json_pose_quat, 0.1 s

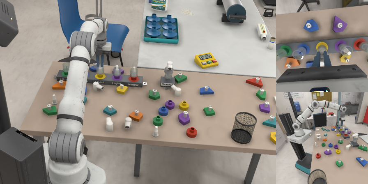R 667 309 104, 0 0 -100, 48 -88 0, 11. Base. Camera -646 -695 1109, 70 41 -58, 54 -84 5
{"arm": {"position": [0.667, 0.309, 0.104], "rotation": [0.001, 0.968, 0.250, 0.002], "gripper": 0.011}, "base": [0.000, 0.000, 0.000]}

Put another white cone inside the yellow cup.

{"arm": {"position": [0.667, 0.310, 0.101], "rotation": [0.000, 0.968, 0.250, 0.002], "gripper": 0.000}}
